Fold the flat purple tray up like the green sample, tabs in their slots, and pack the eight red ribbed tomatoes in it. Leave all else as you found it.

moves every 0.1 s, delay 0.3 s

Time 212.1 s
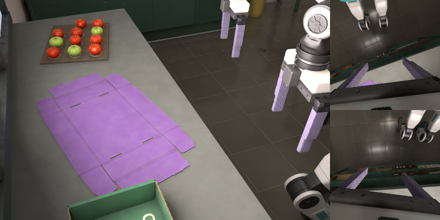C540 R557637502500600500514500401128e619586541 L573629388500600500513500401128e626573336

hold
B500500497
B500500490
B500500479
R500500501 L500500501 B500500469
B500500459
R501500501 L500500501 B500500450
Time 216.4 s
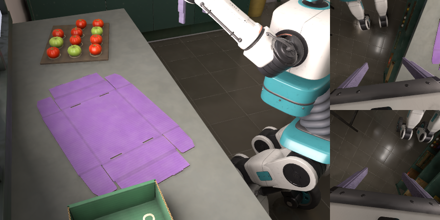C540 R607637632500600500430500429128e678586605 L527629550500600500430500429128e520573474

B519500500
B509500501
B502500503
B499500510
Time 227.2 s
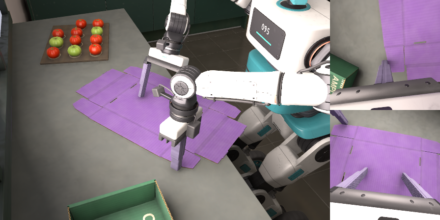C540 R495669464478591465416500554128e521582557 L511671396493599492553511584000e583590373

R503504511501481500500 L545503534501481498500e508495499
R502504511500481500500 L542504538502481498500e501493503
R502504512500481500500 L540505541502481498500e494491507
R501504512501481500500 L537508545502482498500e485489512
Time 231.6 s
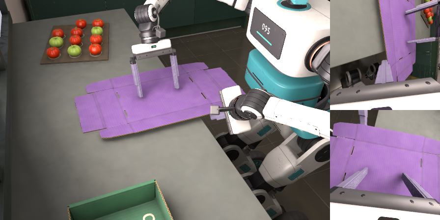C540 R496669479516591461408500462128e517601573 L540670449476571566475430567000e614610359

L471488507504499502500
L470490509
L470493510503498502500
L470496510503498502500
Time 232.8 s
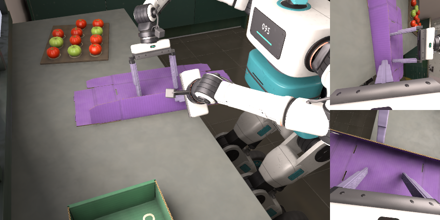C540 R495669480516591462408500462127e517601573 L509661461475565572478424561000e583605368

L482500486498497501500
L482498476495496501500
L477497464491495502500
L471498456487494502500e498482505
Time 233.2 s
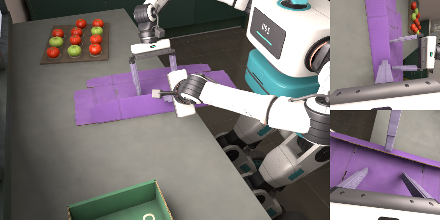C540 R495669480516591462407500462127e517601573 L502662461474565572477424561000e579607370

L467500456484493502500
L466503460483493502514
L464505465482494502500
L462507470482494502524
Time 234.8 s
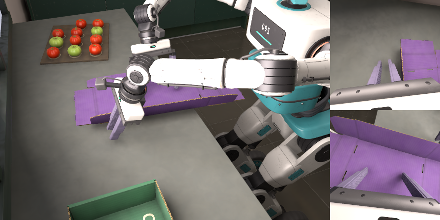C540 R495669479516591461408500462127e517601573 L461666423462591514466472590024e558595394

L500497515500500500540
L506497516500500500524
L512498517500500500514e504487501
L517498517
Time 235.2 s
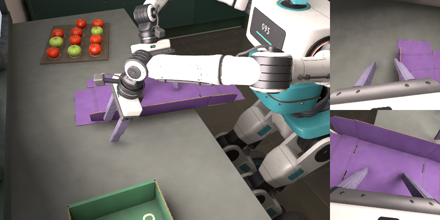C540 R495669479516591461408500462127e517601573 L460665428462591514466472590088e556594397

L521498517
L524499514
L527501512500501499481
L527502511
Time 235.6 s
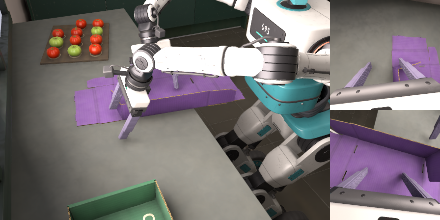C540 R496669479516591461408500461127e517601573 L466664435461591513466473590102e559588396

L525502509500501499460
L522502508501501499460
L519502507500500499460
L513502505500500499460
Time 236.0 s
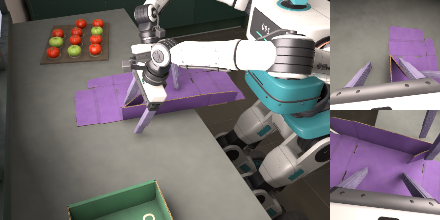C540 R496669479516591461408500461127e517601573 L478663440461591513466473590086e565583392

L507501502500500500464
hold
hold
L501509494
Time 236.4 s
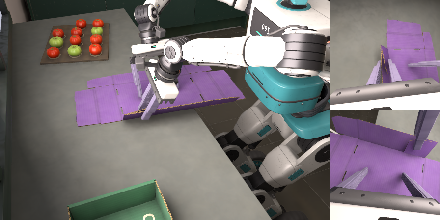C540 R496669479516591461408500461127e517601573 L483663443461591514467471590022e567581391

L501508494497500497504
L501507495
L501503494497499497500
L502491491
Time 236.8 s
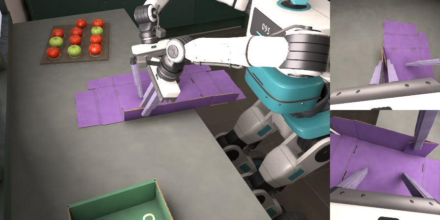C540 R496669479517590461408500460127e517602573 L484662444460590516467469589016e569581390

R499516504 L504477487
L505471490e512487498
L510478491
L526491493501502495500
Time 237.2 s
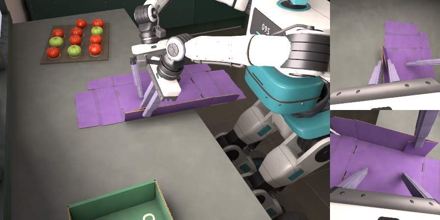C540 R496669479517590461408500460128e517602573 L485659442461591515466471590020e569580390

L543502495503503491500
L551509497503503490500
L552512500503503490500
L552514505503502491500e521503485
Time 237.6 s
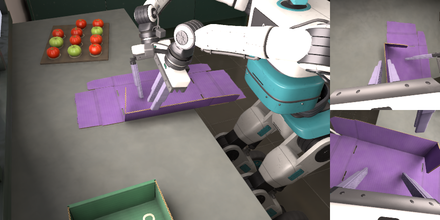C540 R496669479517590461408500460128e517602573 L494651438465593516466472590020e576576386

L551515510503502491500e519501488
L549515515503502492500e514501492
L547515519502502493500
L547515521502502493500
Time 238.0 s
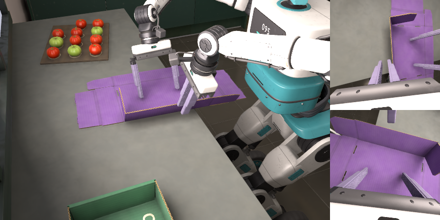C540 R496669479517590461408500460128e517602573 L517656439478595521466472590020e586578378

L546514522502502493500
L545514522502502494500
L544514521502502494503e501497501
L536511517502501495500e500497502
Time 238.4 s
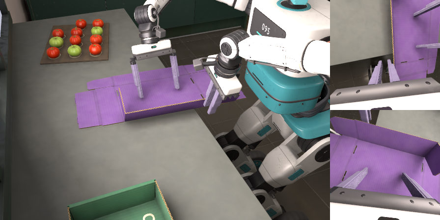C540 R496669479517590461408500460128e517602573 L538662448488596525466473590020e592578375

L525508514502501496523e498497503
L514502517
L504497521501501498539
L495495520
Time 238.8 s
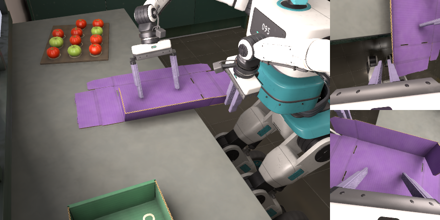C540 R496669479517590461408500460128e517602573 L557667457495596528466473590034e592576376

L487496515500500500528
L482497509
L479497505500500500511
L476498500
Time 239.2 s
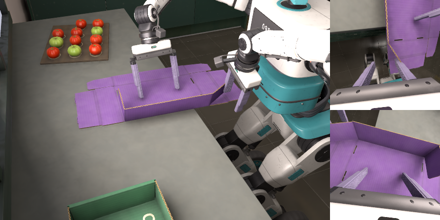C540 R496669479517590461408500460128e517602573 L556666465497596528466473590092e586573382

L473499497
L472500494
L472500492500500500481
L472501490
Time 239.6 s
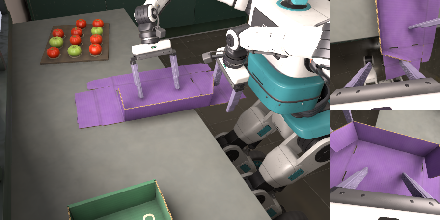C540 R496669479517590461408500460128e517602573 L546664465497596528466473590103e581574384

L473501490500499500460
L475501491500499500460
L479501493500500500460e495502502
L486501495500500500460
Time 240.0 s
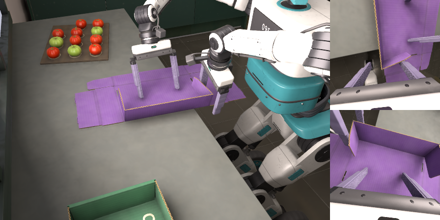C540 R496669479517590461408500460128e517602573 L535664461497596528466473590086e578578384

L491501497500500500463
hold
L496500499
hold
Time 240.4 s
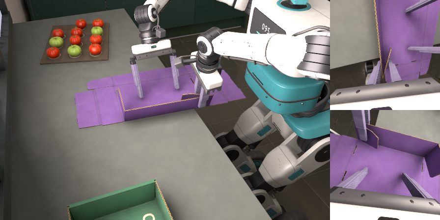C540 R496669479517590461408500461128e517602573 L529664459498596528467472590012e576579384

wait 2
R501510503 L496498501500499501509
R501505503 L496495501
R501504503502500501500 L498482498
R501503502501500501460 L501470493
R501494501501500501460 L503467488500499500500
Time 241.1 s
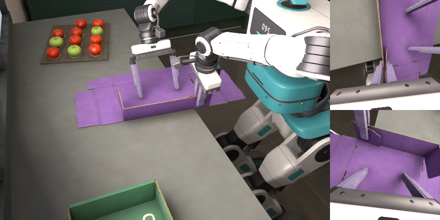C540 R496669479516591461408500461127e517601573 L528664459498596528467473590011e576579384

R500485501501500500460 L500471488500500500528
R500478501 L495483495499507502500
R501477504500501500460e504487503 L490495503499514505525
R503482509500506496460 L484500510499522508500
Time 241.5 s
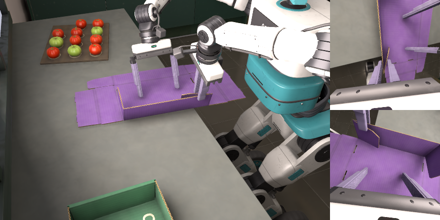C540 R496668480516591462408500461128e517600573 L528652456496596528467472590030e582576382

R505488516500512491460 L479499513498529510517
R506495527501520486460 L477500514498531511500
R509499536501526482460 L477500515498532512518e482506512
R511501540501528480480 L477499515498532512500e483506513
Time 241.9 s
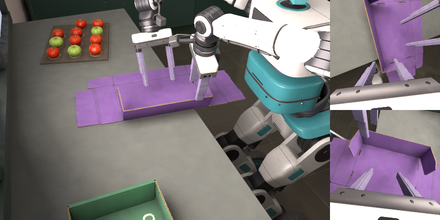C540 R497659482517591462406504467082e519596577 L523649457495596528493472596076e576578385

R511501541501528479487 L476498515499532512517e483508512
R510501540501528479500 L476499514499532512500
R510500540502528479482 L477499514498532512509
R510500540502528480500 L477499515498531512500
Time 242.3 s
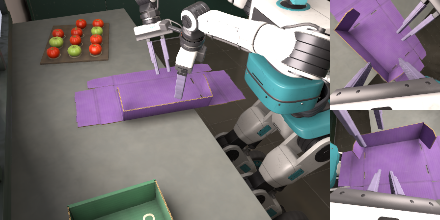C540 R500658496524586456404526500030e524598589 L514648463492596528537477590102e570580389

R509501540501528480500 L478502515499530512500
R509501540501528479500 L482513512499526511500
R508502539502527479500 L486526509499520508500
R506510533502524483500 L491537505500511504500
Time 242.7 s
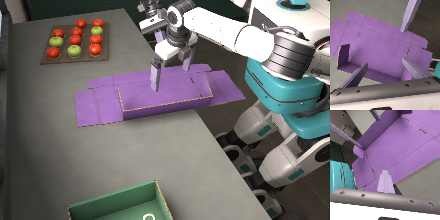C540 R505658513528579446425553539000e535603606 L504648469490595530578489562128e562585395

R506520526501518487500 L496543502500504502500
R503526515501510492500 L500538500e497513498
R501526505e502502501 L500528500
R500517500 L500520499
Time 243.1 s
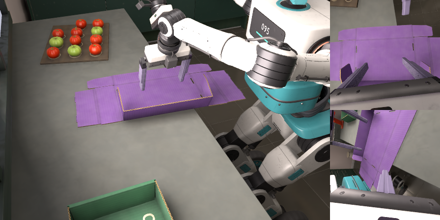C540 R508660530526572436464569563000e550610619 L497658473488594532593499536128e557593397

L501516500
L501516499
hold
hold
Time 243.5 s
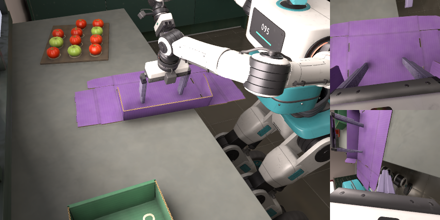C540 R509669534525571434475571566000e553612621 L497670474488594533594500535128e556597396

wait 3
R498501500
R497501500
hold
hold
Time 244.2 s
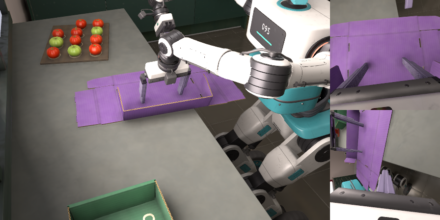C540 R509669534525571434475570566000e553612621 L497670474488593533594500535128e556597396

hold
R505501500500505500500
R511502499500509500500
R510508492500507500500
R505515485
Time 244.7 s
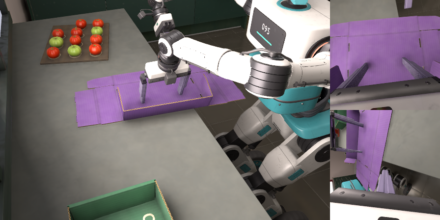C540 R509669534525571434475571566000e553612621 L497670474488593533594500535128e556597396

R504518482 L501516499
R504515484
R502503490
R499490496
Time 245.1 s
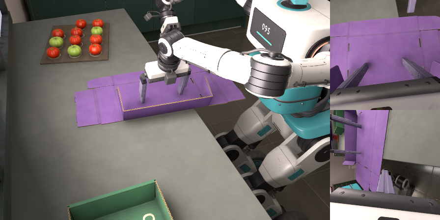C540 R513673530519571432481570568000e557614623 L497670474488593533594500535128e556597396

R497482496499500500500
R494479493
R489477487498501499500
R484477482496501499500
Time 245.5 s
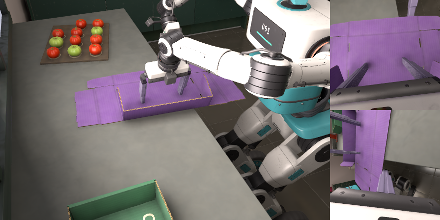C540 R514674526519571432481570569000e555613622 L497670474488594533594500535128e556597396

R481481478496501500500
R481485478496501500500e481489487
R481488477496501499500e481489486
R481490476496501500500
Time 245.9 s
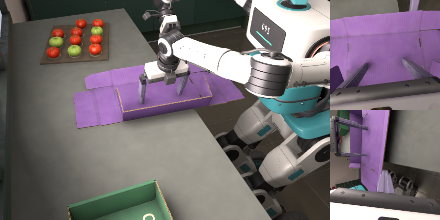C540 R510665521520569431481572567000e549610619 L497670473487594533593500536128e556597396

R481493475496501500500
R482496474
R482499474498502500500
R482500474
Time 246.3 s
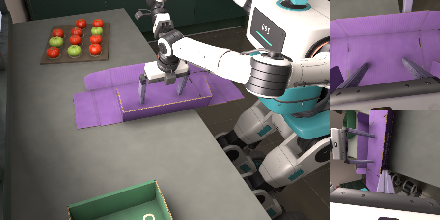C540 R505661513521567429482575564000e543607614 L496670473487594533593500537128e556597396

R483503474
R483505474
R482507475
R482507479
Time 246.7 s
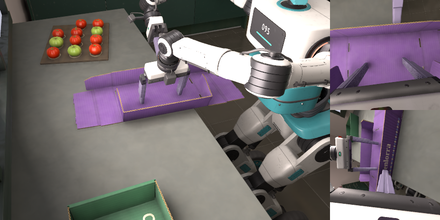C540 R499660504521565427482576562000e535606607 L497670473487594533593500536128e556597396

R483506485
R481503492
R476500500501503503500
R471498509503504504500e497493494
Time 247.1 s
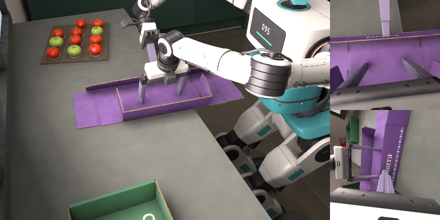C540 R493662494522565427483576562000e528606598 L497670473487594533593500536128e556597396

R461497516507505506500e497487491
R452497519510506509500
R448500517511506511500
R448503513512507512514
